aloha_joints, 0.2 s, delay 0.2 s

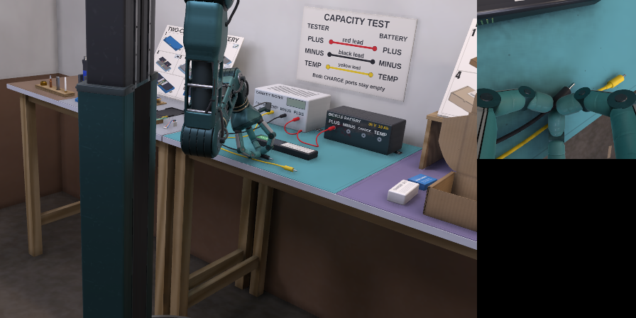R joints -87 -6 124 -14 -86 149, 196 285 10, 51 -13 -85, 19 -94 26, 6, tips 0 -13 135, 8 5 134, -10 6 135. Torso joints 641. Base. Camera 354 -1216 512, -14 94 -32, 98 17 7
[-1.524, -0.097, 2.159, -0.247, -1.501, 2.599, 0.04, 0.000, -0.013, 0.135, 0.008, 0.005, 0.134, -0.010, 0.006, 0.135, 0.641, 0.000, 0.000, 0.000]

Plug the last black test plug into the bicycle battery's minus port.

[-1.524, -0.069, 2.220, -0.247, -1.588, 2.577, 0.03, 0.000, -0.013, 0.135, 0.008, 0.005, 0.135, -0.009, 0.006, 0.135, 0.641, 0.000, 0.000, 0.000]
